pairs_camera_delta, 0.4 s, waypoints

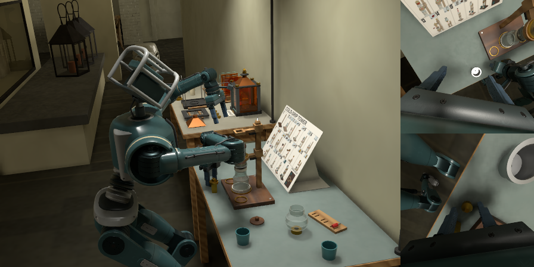R 51 216 1911, 6 94 35, 57 -32 76, 47. L 98 -74 1983, 28 93 23, -48 34 -81, 92. Base. Camera 897, -7 -93 -35

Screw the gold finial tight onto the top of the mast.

R: position x=+0 y=+9 z=+3 rotation rx=+0.1 ry=+0.0 rz=+0.0 | L: position x=+0 y=+0 z=+0 | base forward=+0 left=+0 turn_left=+0.0
